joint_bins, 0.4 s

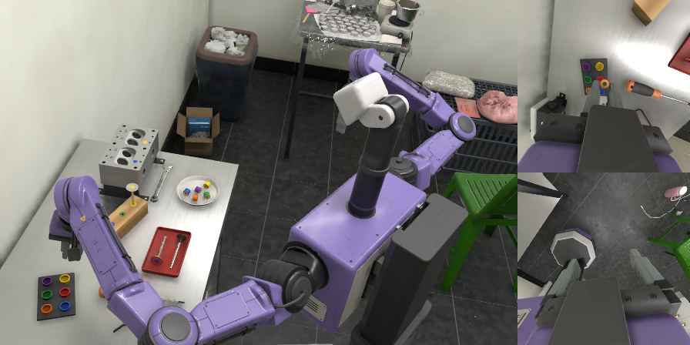R joints 77 99 133 122 -9 -150 89, 332 -423 135, 0 0 -100, 0 -100 0, 94. L joints 153 79 45 96 -44 -115 3, 488 482 130, 22 3 -97, -73 -66 -19, 17. Torso joints 610. Camera -304 906 1140, 44 -61 -66, -76 -65 10

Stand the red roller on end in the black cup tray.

128 128 127 128 128 129 127 255 116 143 116 111 126 149 126 35 128
